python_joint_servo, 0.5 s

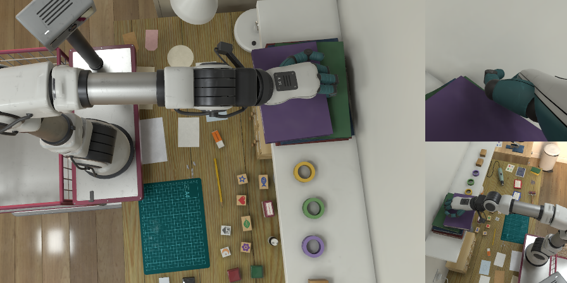R joints 13 -12 10 105 18 24 -18, 799 -73 597, 45 3 -89, 89 6 45, 0, tips 51 88 72, 21 82 126, 4 83 125, -12 82 121. Camera 589 -298 1376, 1 16 -99, 100 -8 0
arm.servo_j([0.227, -0.203, 0.180, 1.829, 0.318, 0.412, -0.313])
arm.gripper.move(0.000)
arm.move_thumb(0.051, 0.088, 0.072)
arm.move_index(0.021, 0.082, 0.126)
arm.move_middle(0.004, 0.083, 0.125)
arm.move_ring(-0.012, 0.082, 0.121)

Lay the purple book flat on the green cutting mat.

arm.servo_j([0.270, -0.253, 0.192, 1.819, 0.372, 0.451, -0.360])
arm.move_thumb(0.052, 0.088, 0.073)
arm.move_index(0.021, 0.083, 0.125)
arm.move_ring(-0.013, 0.086, 0.122)
